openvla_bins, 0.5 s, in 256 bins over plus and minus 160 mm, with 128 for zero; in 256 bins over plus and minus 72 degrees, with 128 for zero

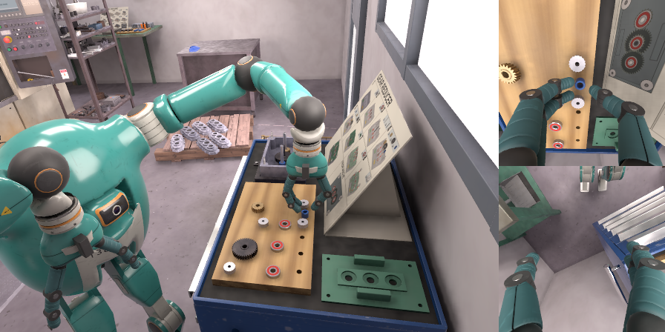R -265 208 585, 8 85 52, 59 -46 66, 126, tips 0 -75 146, 12 74 147, -12 74 147. L 137 92 816, 8 85 52, 97 4 -22, 21, tips 0 20 145, 12 -19 147, -12 -19 147. Base. Camera 1534, -8 -85 -52

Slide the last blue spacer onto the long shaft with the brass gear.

128 128 128 128 128 128 255 128 128 128 128 128 128 128 128 128 129 138 134 128 128 128 42 128 126 128 128 130 128 128 130 128 128 128 128
